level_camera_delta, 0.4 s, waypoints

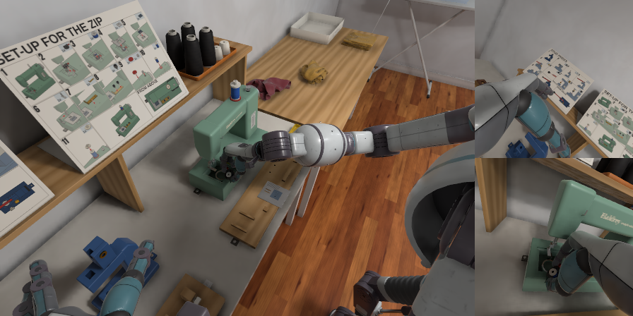R -19 761 658, -25 97 -6, -63 -12 77, 17, tips 21 32 153, 23 84 155, 9 54 89. L -201 395 169, -33 32 89, 95 9 31, 119, tips 21 13 152, 30 -130 154, 6 -130 154. Base. Camera 850, 1 72 69, 100 -1 0

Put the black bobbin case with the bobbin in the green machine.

R515480490500499500485t502512498i502489498m500500494 L500499500500500500500 B500500500
